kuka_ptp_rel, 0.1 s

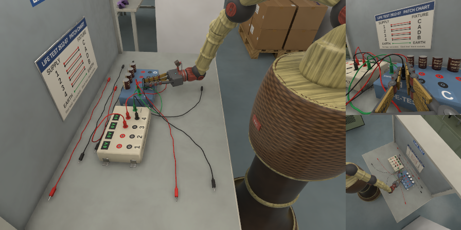R joints 58 67 59 33 109 79 20, 593 -419 91, 98 18 -7, 18 -98 0, 11. Torso joints 407. Base. Camera 553 519 730, -7 -73 -68, -100 9 0

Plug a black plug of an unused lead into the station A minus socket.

PTP_REL {A1 -0.04, A2 0.23, A3 -0.23, A4 -0.04, A5 -0.15, A6 -0.46, A7 0.23}
GRIP(0.0)
